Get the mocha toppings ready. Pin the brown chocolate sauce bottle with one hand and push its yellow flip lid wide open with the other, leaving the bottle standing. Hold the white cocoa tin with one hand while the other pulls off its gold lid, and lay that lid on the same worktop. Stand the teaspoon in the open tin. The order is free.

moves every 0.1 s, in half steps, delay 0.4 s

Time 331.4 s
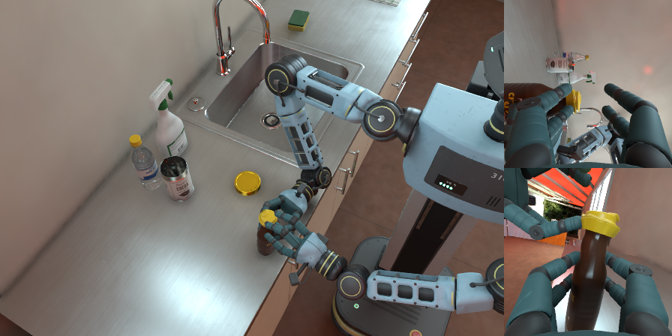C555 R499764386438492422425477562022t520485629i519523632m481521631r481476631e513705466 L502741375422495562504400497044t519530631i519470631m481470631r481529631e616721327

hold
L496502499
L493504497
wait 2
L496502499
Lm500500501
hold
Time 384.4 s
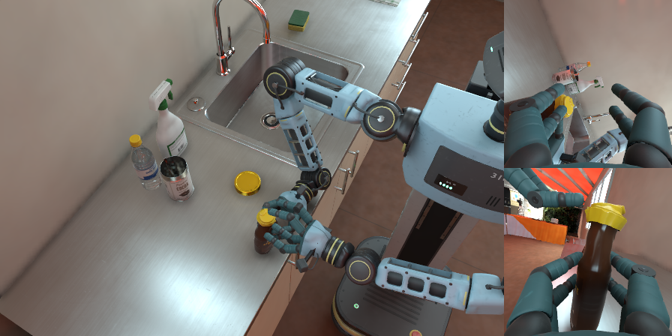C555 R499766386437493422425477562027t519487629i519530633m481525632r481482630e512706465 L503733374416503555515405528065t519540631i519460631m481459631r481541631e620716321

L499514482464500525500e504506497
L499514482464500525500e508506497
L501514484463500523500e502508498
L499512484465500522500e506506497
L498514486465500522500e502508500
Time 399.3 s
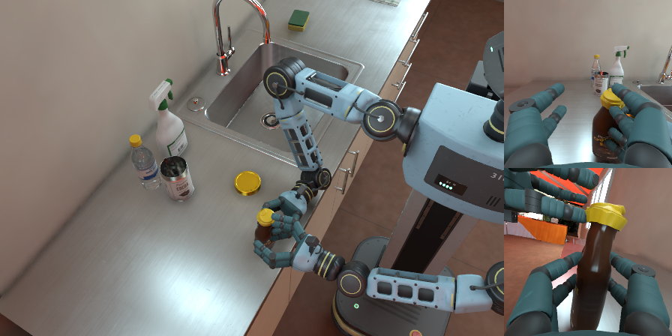C555 R499766386437493422425477562027t519487628i519530633m481525632r481482630e512706465 L498744372415500552552500585065t519541631i519459631m481459631r481541631e616724327

hold
hold
hold
hold
Lr500502500
hold
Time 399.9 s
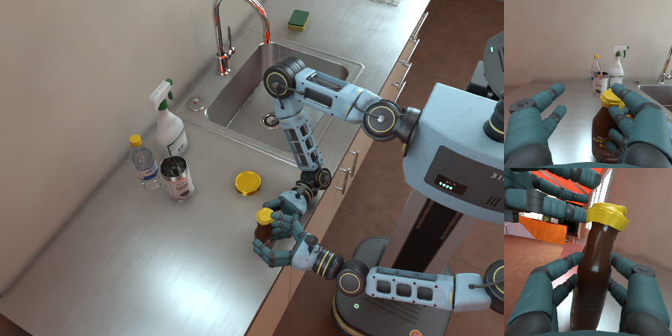C555 R499766386437493422425477562026t519487628i519530633m481525631r481482630e512706465 L497744372415500552552500585065t519541631i519459631m481459631r481540631e616724328

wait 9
L496498501
L496496501
L494494503
L494492503r500502501
L492488503
L492486503
L494484503
L496482503r500499500
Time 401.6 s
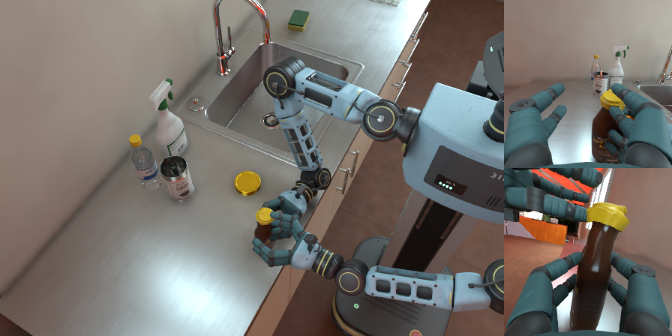C555 R499766386437493422425477562026t519487628i519530633m481525631r481482630e512706465 L497744373415501552552500585065t519541631i519459631m481459631r481541631e616723328

L496480503
L494480503r500498500
L495480505
L495480505
L495478505r500498500
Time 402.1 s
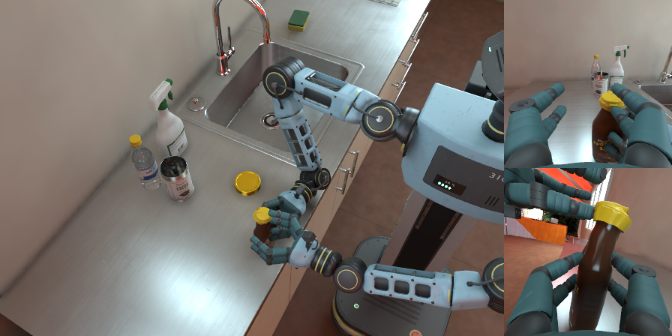C555 R498766386437493422425477563026t519488628i519531633m481525631r481482630e512706466 L496742373415501552552502585065t519541631i519459631m481459631r481543631e615722328

L495478505
L495478505r500496501
L493480505
L491486506r500493501
L491492506r500498500
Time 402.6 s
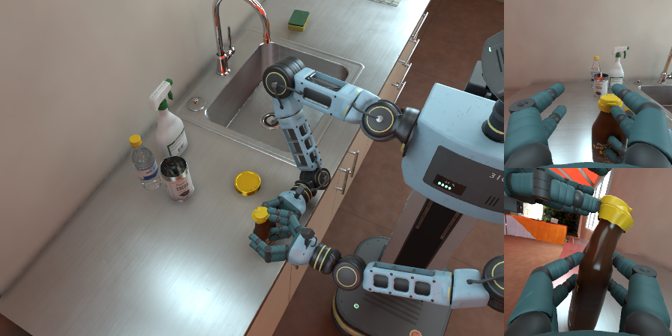C555 R498766386437493423425477563027t519489628i519532633m481525631r481481630e512706466 L495740374415502553553502585065t519541631i519459631m481459631r481543631e615720328

L496492501
L498494498
L498496498r500501500
hold
L498500500
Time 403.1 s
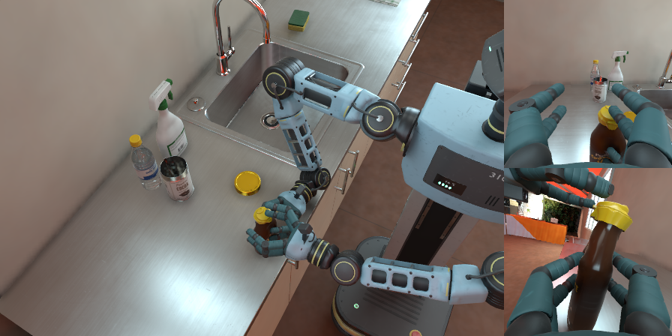C555 R498766386437493423425477563027t519489628i519532633m481525631r481481630e512706465 L494736375415500552552500585065t519541631i519459631m481459631r481540631e614719330

hold
hold
hold
hold
hold
